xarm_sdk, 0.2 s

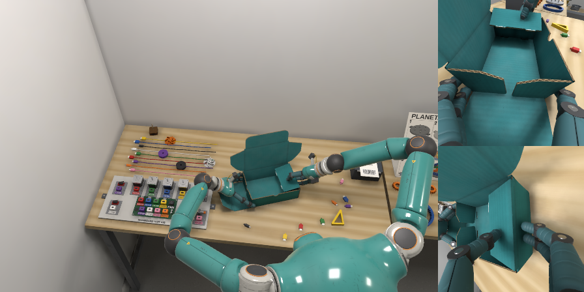R 517 -109 71, 38 48 -79, -4 -84 -54, 35, tips 0 -25 144, 12 25 146, -12 28 146. L 543 94 34, -2 -80 -59, -100 0 3, 126, tips 0 79 143, 12 -83 140, -12 -77 145. Base. Camera -320 407 1406, 63 -15 -76, -26 -96 -3
right.set_servo_cartesian([516.6, -109.0, 71.1, -145.7, -17.6, -14.3])
right.set_gripper_position(234)
right.move_thumb(0.0, -25.3, 144.4)
right.move_index(11.5, 25.0, 145.7)
right.move_middle(-11.5, 28.1, 146.0)
left.set_servo_cartesian([543.1, 93.9, 34.2, 176.9, -53.4, -87.6])
left.set_gripper_position(850)
left.move_thumb(0.0, 79.3, 142.8)
left.move_index(11.5, -83.4, 140.5)
left.move_middle(-11.5, -76.5, 145.2)
base.move(0.0, 0.0, 0.0)

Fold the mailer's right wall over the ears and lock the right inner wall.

right.set_servo_cartesian([517.6, -108.2, 65.4, -154.0, -19.6, -12.1])
right.set_gripper_position(198)
right.move_thumb(0.0, -22.3, 144.4)
right.move_index(11.5, 23.0, 145.7)
right.move_middle(-11.5, 23.6, 145.2)
left.set_servo_cartesian([542.9, 92.9, 34.4, 176.7, -53.5, -87.5])
left.move_thumb(0.0, 72.2, 145.9)
left.move_index(11.5, -77.4, 143.6)
left.move_middle(-11.5, -69.4, 147.3)
